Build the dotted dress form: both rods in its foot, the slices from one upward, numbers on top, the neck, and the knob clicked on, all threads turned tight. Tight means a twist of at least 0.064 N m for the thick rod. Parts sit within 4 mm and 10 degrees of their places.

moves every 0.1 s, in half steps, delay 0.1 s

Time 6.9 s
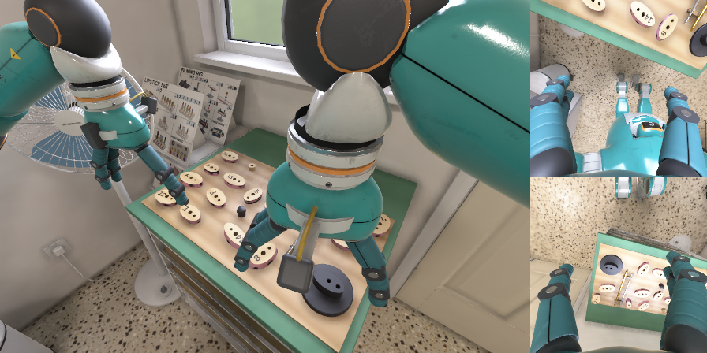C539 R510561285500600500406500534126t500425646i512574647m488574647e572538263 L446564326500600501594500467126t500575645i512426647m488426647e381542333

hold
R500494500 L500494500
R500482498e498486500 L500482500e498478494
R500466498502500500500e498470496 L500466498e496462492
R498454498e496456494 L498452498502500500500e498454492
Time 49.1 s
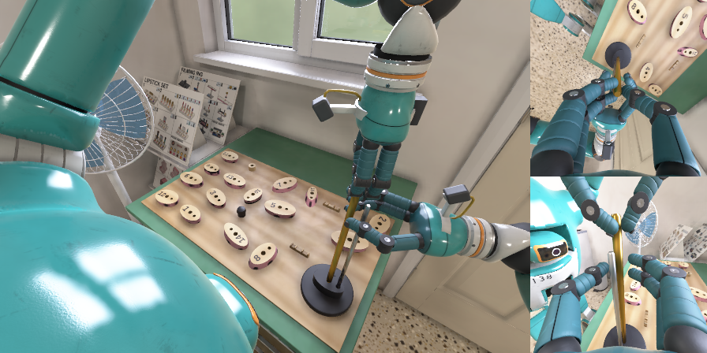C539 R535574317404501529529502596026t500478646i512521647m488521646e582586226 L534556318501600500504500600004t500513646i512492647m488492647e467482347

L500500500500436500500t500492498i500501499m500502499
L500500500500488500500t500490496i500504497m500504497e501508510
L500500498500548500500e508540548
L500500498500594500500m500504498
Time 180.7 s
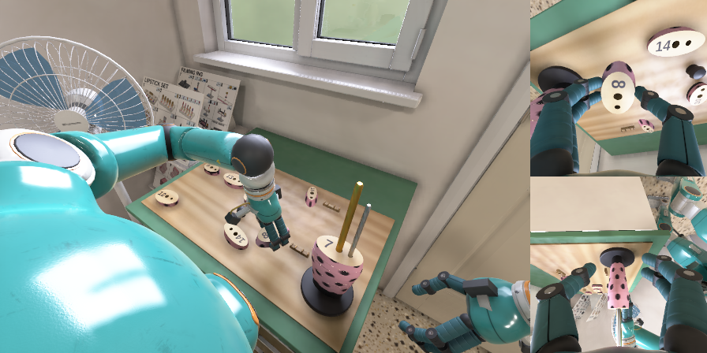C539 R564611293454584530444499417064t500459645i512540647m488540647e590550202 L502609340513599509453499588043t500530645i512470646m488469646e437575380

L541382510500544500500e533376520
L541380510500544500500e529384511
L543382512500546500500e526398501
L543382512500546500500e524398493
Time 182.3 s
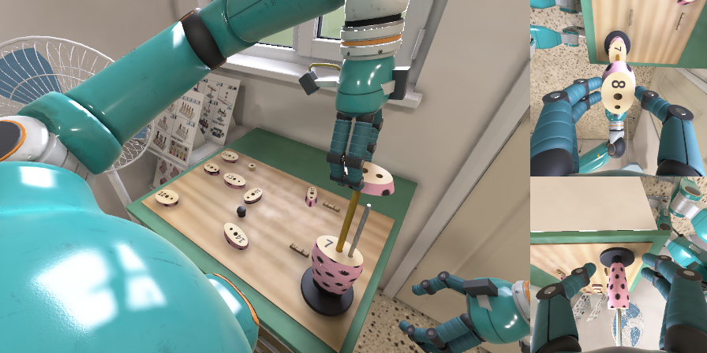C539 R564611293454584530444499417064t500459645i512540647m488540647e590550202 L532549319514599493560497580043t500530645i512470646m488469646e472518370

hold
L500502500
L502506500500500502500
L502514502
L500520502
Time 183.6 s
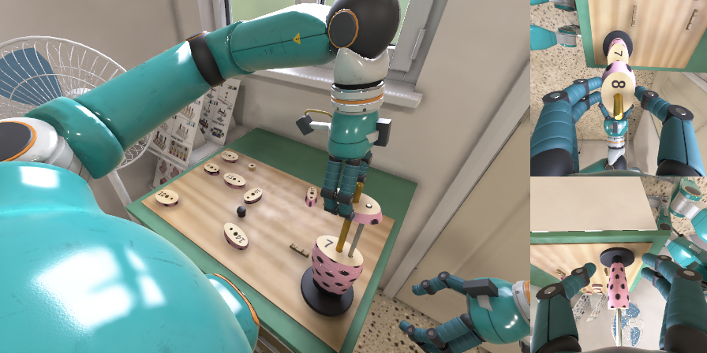C539 R564611293454583530444499417064t500459645i512540647m488540647e590550201 L532566319516598491559498580043t500530645i512471646m488469646e471528373

L496540504481500475500
L496548502483500477500
L498564500487500485500
L500576500494500492500
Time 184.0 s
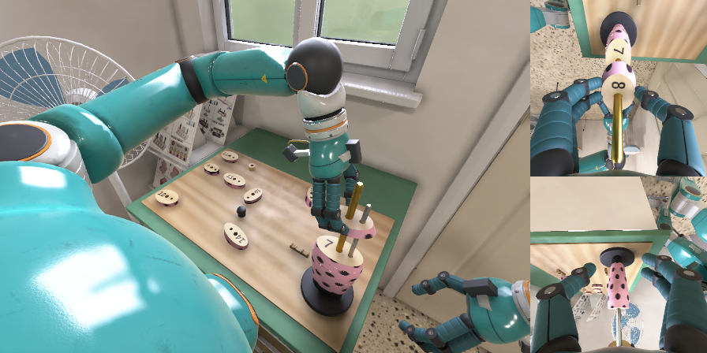C539 R564611293454583530444499417064t500459645i512540647m488540647e590550202 L532576320532592479559497581043t500530645i512471646m488470646e460540380

L500576500t500488497i500511498
L500574500t500491498i500508499m500504500
L500548498t500497500i500503500m500501500
L500524500t500501500i500499500m500499500
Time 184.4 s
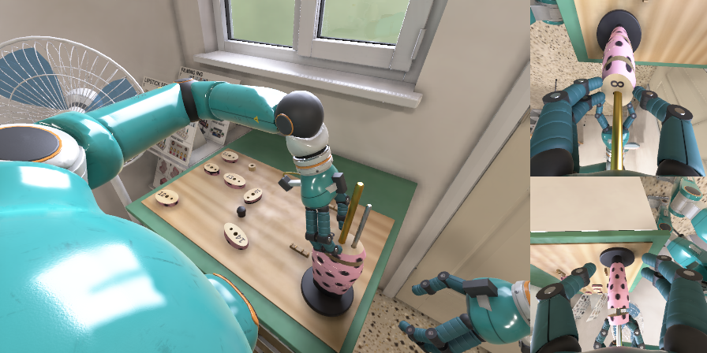C539 R564611293454584530444499417064t500459645i512540647m488540647e590550202 L532591320535591477559498581039t500528645i512471646m488473645e456550381

L500516500t500502500i500498500m500497501
Lt500502499i500496500m500495501
Lt500503500i500495500m500494502
Lt500509500i500493500m500486503
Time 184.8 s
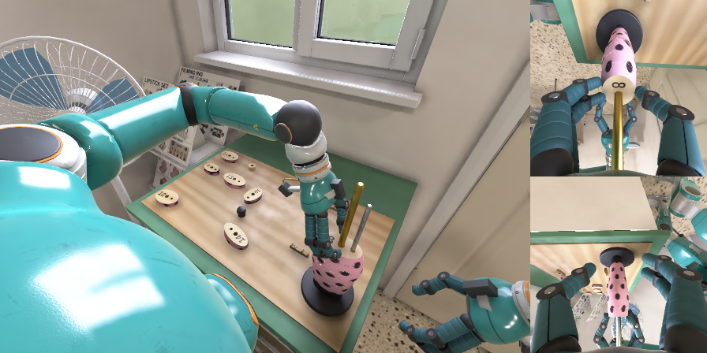C539 R564611293454584530444499417064t500459645i512540647m488540647e590550202 L532593320536590476559498581043t500532645i512469646m488474644e455552381

Lm500485503
Li500496500m500491501
Lt500502500m500498500
Lm500501500
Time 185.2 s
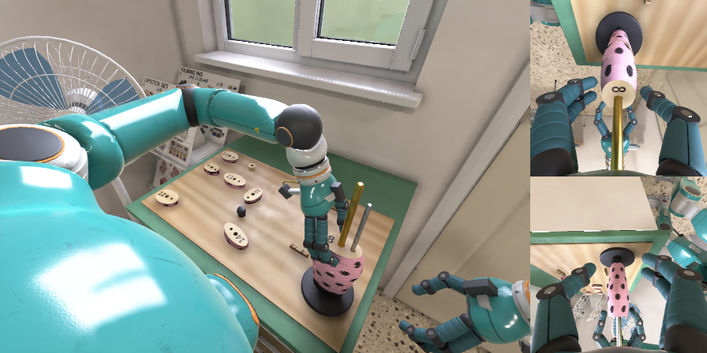C539 R564611293454583530444499417064t500459645i512540647m488540647e590550202 L532594320535591477559498581062t500540645i512462646m488460647e456552381

L492498506e488490505
L479498517
L456498538t500498500i500501500m500501500
L431502560500500502500t500494500i500505500m500504500
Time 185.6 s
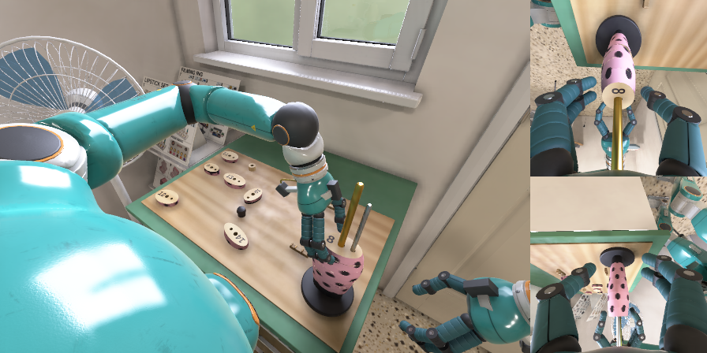C539 R564611293454583530444499417064t500459645i512540647m488540647e590549202 L530594322535591477559497581062t500540645i512461646m488460647e453551382

L420508580502500504500t500498500i500502500m500502500
L421520594504502506500t500493499i500505499m500506499
L425528598504502506500t500501500i500499500m500501500
L429530600504502508500e396474495
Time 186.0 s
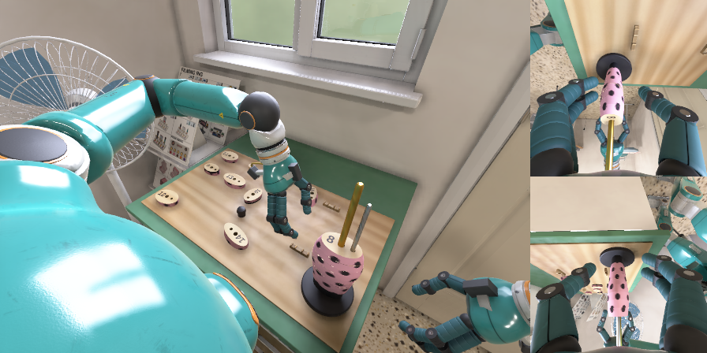C539 R564611293454583530444499417064t500459645i512540647m488540647e590549201 L512597341533592479559497580053t500535645i512465646m488465646e423547386

L429532602504502508500e405470489
L431532600504500508500m500499500e419474484
L431532602504500508500e429476482
L429532604506502508500e441474481
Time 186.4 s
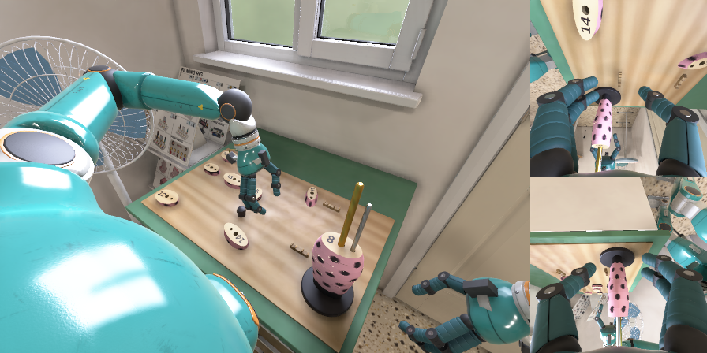C539 R564611293454583530444499417064t500459645i512540647m488540647e590550201 L498603360528594481560498580057t500537645i512464646m488464647e408543384

L429534604506502508500
L429532602506502506500
L429532602504500506500
L427532604504500508500
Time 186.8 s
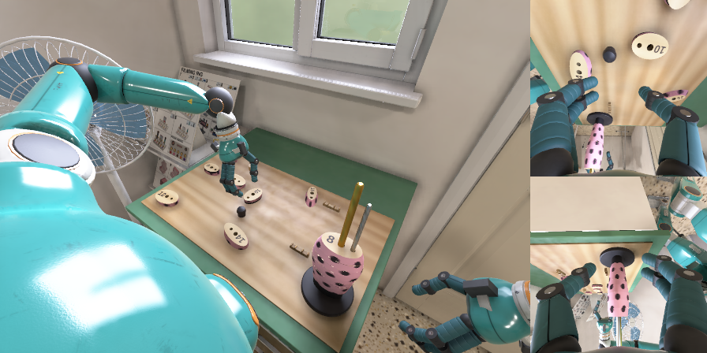C539 R564611293454583530444499417064t500459645i512540647m488540647e590550201 L482610383523596484561498579057t500537645i512463646m488463647e397538380

L429534602506502508500
L429534602506502508500
L431532602506502508500
L431532602506502508500
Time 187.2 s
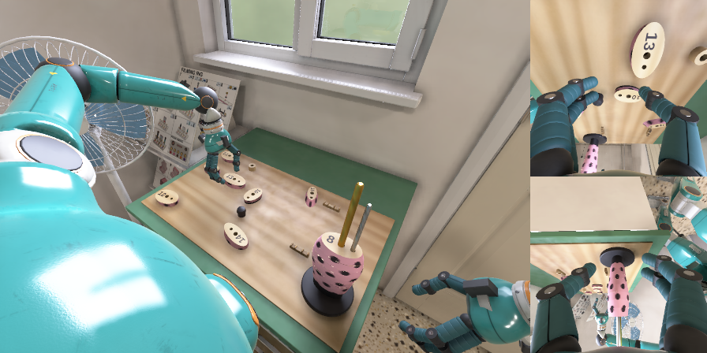C539 R564611293454583530444499417064t500459645i512540647m488540647e590550201 L466617405518598487562499578057t500537645i512463646m488463647e393538378

L431534600506500508500
L433536598506500506500
L444530581504502506500
L463522554504502504500
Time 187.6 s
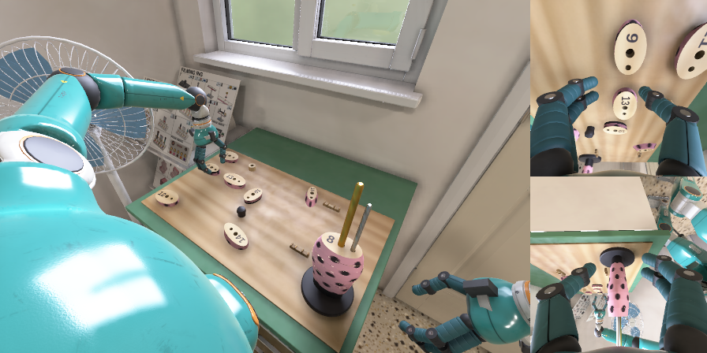C539 R564611293454584530444499417064t500459645i512540647m488540647e590550201 L450624427513599490563499578057t500538645i512463646m488463647e396544380

L479512529
L493506512
L500502504502498502500
L502500500
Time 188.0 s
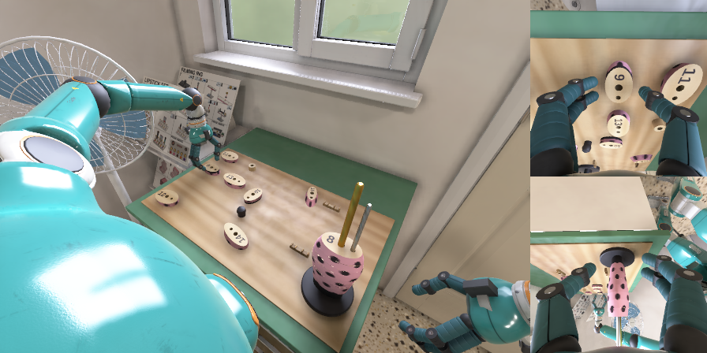C539 R564611293454584530444499417064t500459645i512540647m488540647e590550201 L444627435511599491563499577057t500538645i512463646m488463647e398548381

hold
hold
L500510500
L500520500t500497500i500504500m500504500
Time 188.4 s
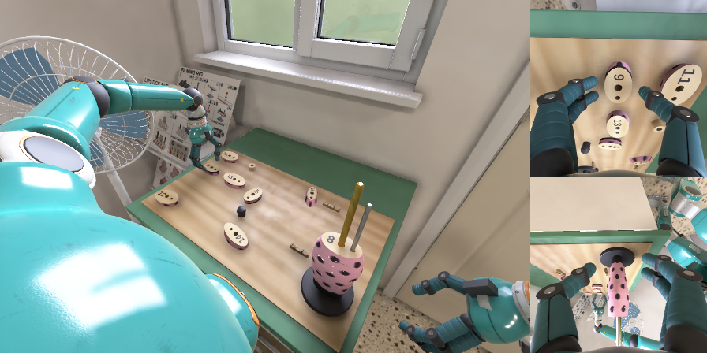C539 R564611293454584530444499417064t500459645i512540647m488540647e590550202 L445627435511599492563499578057t500538645i512463646m488463647e398548381

L498524500i500502500m500503500
L498520500i500503500m500503500
L500512500t500496500i500503500m500503500
Lt500500501i500501500m500501500
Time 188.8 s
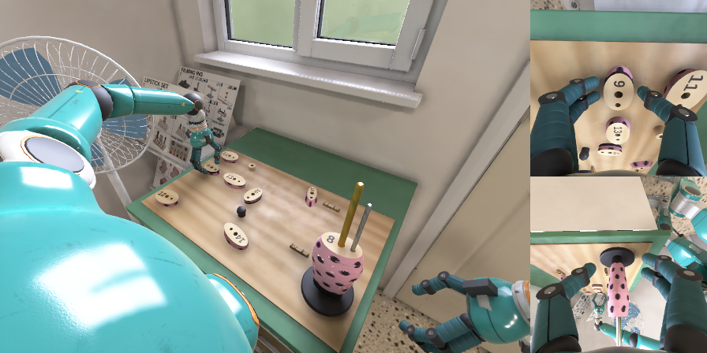C539 R564611293454584530444499417064t500459645i512540647m488540647e590550202 L444632435511599492563499578052t500535645i512466646m488466647e399550381

Lt500500501
L500500500t500496500i500504500m500504500
Lt500494500i500505500m500505500
Lt500494500i500505500m500505500
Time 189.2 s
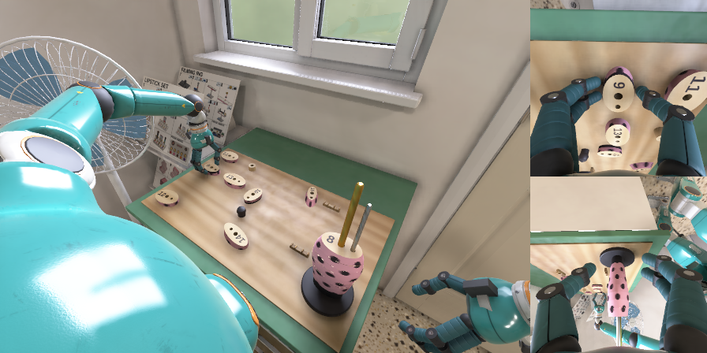C539 R564611293454584530444499417064t500459645i512540647m488540647e590550202 L444632435511599492563499578046t500532646i512469647m488469647e399550381

Lt500494500i500505500m500506500
Lt500500499i500505500m500501499
Li500505500
Lt500494499i500502500m500504499
Lt500488498i500503499m500507499
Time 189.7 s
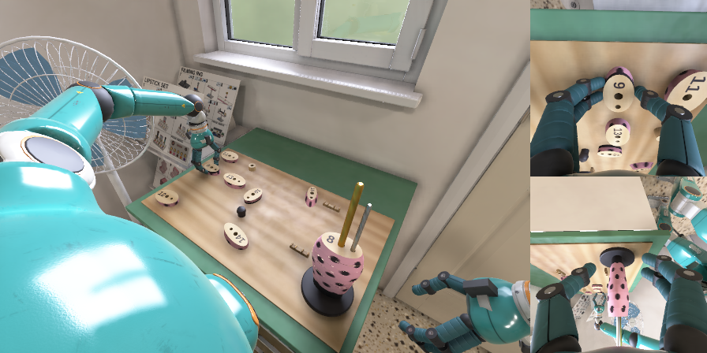C539 R564611293454584530444499417064t500459645i512540647m488540647e590550202 L444632435511599492563499578041t500531646i512474647m488471647e399550381

Lt500484496i500507498m500510498
L502498500t500489497i500506498m500508498
L504486496
L509470488e492476498
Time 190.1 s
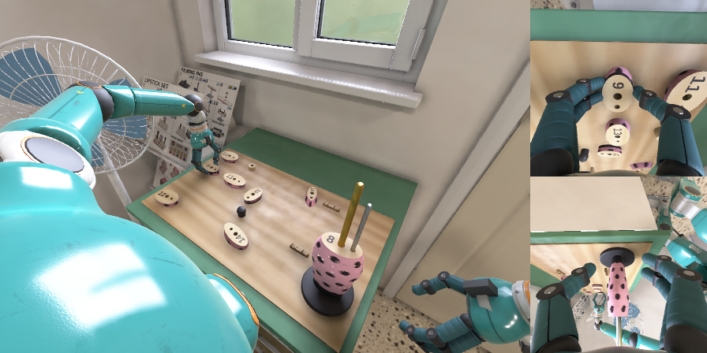C539 R564611293454584530444499417064t500459645i512540647m488540647e590550202 L444632435511599492563499578039t500528646i512473647m488471647e399550381

L524450467t500491498e484460495
L541436444500498500500e478454491
L554430427e482452491
L560430419t500489497i500507498m500510498
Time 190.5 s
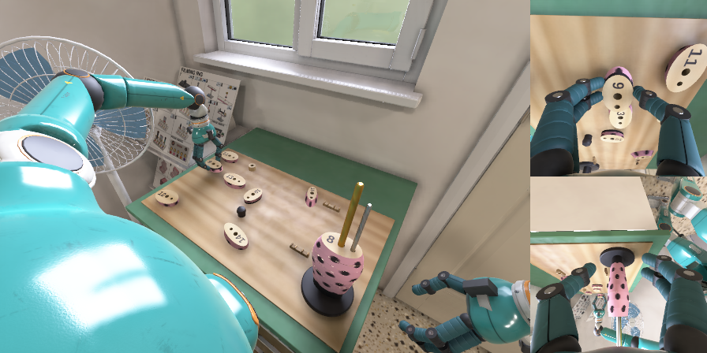C539 R564611293454583530444499417064t500459645i512540647m488540647e591550202 L450622428511599493562499578039t500528646i512473646m488471646e396543379

L562430417t500488497i500508498
L564434413t500487496i500509498m500511498
L566430415498498498500
L564432415
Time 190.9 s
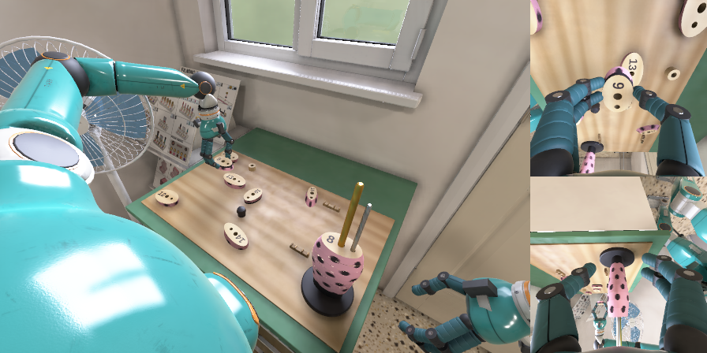C539 R564611293454583530444499417064t500459645i512540647m488540647e590549202 L465605407511599493562498579038t500528646i512473646m488471647e394534378

L564432415
L564432415
L566432415t500489497i500508498m500510498
L564432415t500491497i500507498m500509498
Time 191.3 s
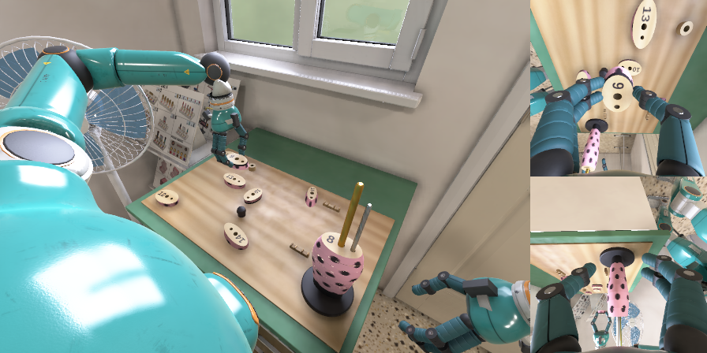C539 R564611293454584530444499417064t500459645i512540647m488540647e590549202 L478592391512599493561498579038t500527645i512473646m488471647e398533380

L564432415500498500500t500491498e565498521
L564432417e573490518
L564432415i500506499
L566428415
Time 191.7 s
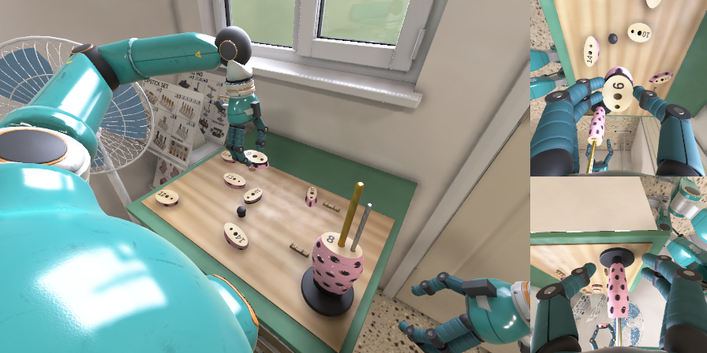C539 R564611293454584530444499417064t500459645i512540647m488540647e590549201 L494575370512599494560498580039t500528646i512473646m488471647e417531385

L564436415
L564430415
L564432415500498500500m500508499
L564434415
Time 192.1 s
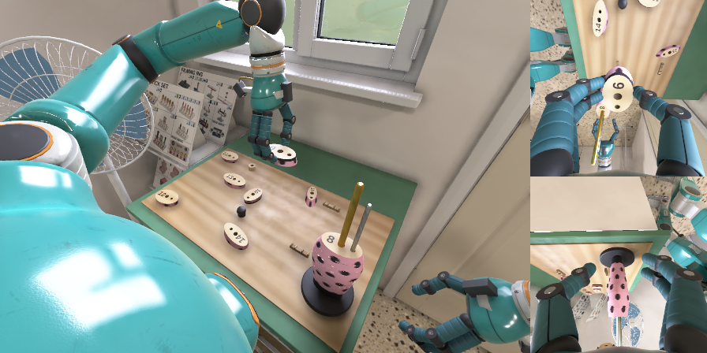C539 R564611293454584530444499417064t500459645i512540647m488540647e590549202 L506562353512599494560498580039t500528646i512473646m488471647e435528385

L564442415
L566454413
L566474413500498498500
L562492415
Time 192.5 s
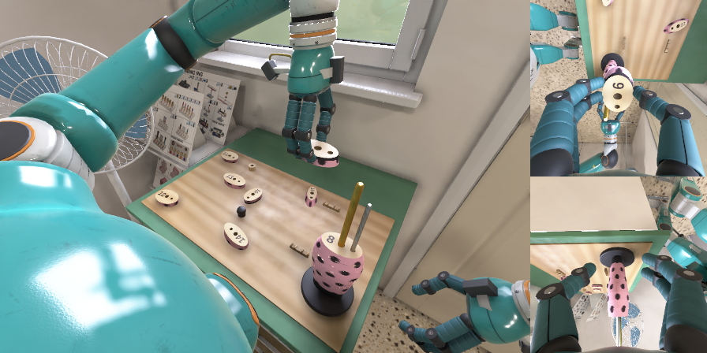C539 R564611293454584530444499417064t500459645i512540647m488540647e590549202 L521549334512599494559498580039t500528646i512473647m488471647e458520378

L549502435
L532504460
L515502481i500507498m500509498
hold
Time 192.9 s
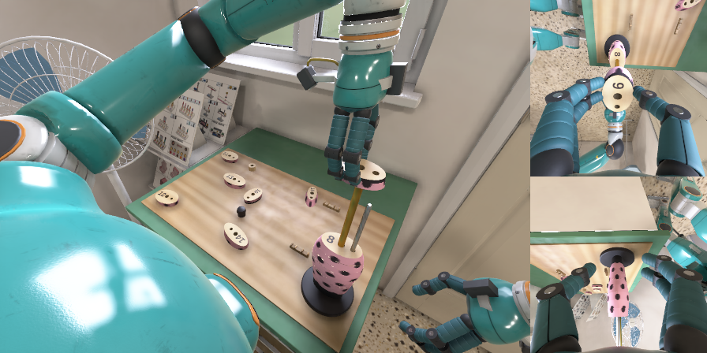C539 R564611293454584530444499417064t500459645i512540647m488540647e590549202 L532548320512599494559498581039t500528646i512473647m488471647e472517369

L498500500
hold
L500502500
L502504502498500498500
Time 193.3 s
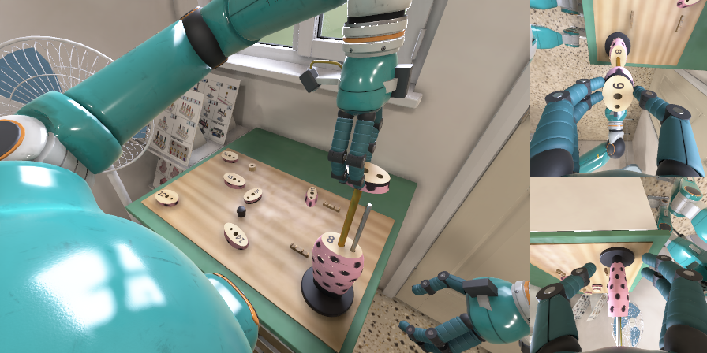C539 R564611293454584530444499417064t500459645i512540647m488540647e590549202 L532548319513599494559497581039t500528646i512473646m488471647e473517369

L502508502496500498500
L500514502
L500520502
L500528500
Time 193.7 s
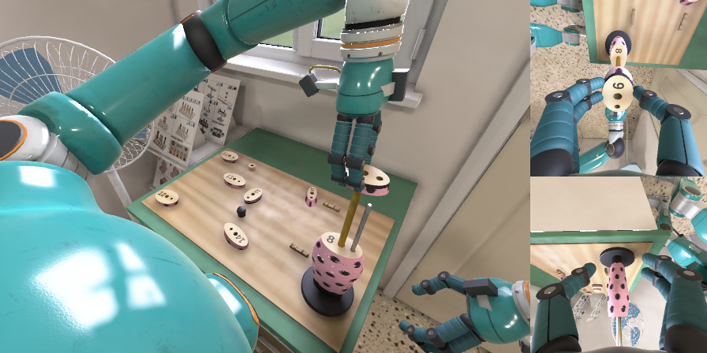C539 R564611293454584530444499417064t500459645i512540647m488540647e590549202 L532550319514599492559498581039t500528646i512473646m488471647e472519370

L500538500
L500540500
L500540500498500498500e494518508
L498546500496500496500e489522513
